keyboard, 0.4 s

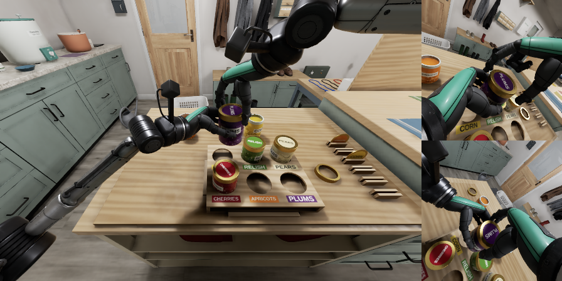R 56 188 327, 0 100 6, -55 -5 83, 83, tips 16 -2 124, 24 96 125, 6 95 125, -10 40 66, -21 39 59. L 55 236 328, 93 37 1, 1 1 -100, 65, tips 15 -9 124, 20 -89 125, 4 -90 125, -13 -88 122, -28 -85 109. Base. Head 0 30. Camera 435, 0 66 75, 100 0 0

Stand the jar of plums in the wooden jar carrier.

R> d1 f1 w1 k3 e1 x14 thumb -1 8 0 index 0 -9 0 middle 0 -9 0 L> x15
